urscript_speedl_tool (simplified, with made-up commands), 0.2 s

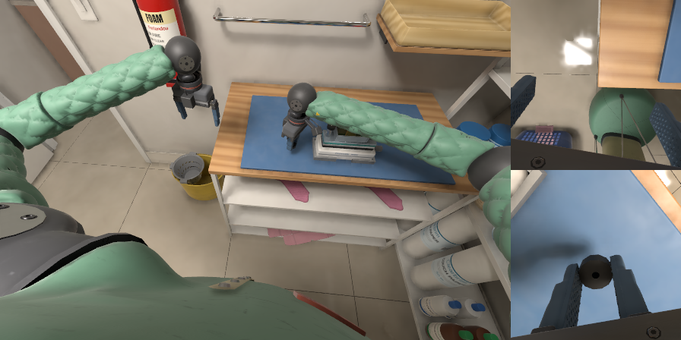R 141 622 550, 0 100 0, -60 0 -80, 28. L -184 496 552, 0 100 0, 96 0 -29, 110. Base. Camera 693, 0 82 57, 100 0 0

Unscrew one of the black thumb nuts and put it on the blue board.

right: speedl(in_tool([-0.068, 0.010, 0.110, 0.00, 0.00, 0.89]), a=5)
right: rq_move(212)
left: speedl(in_tool([0.000, 0.000, 0.000, 0.00, 0.00, 0.00]), a=5)
left: rq_move(0)
set_base([0.001, -0.001, 0.00])
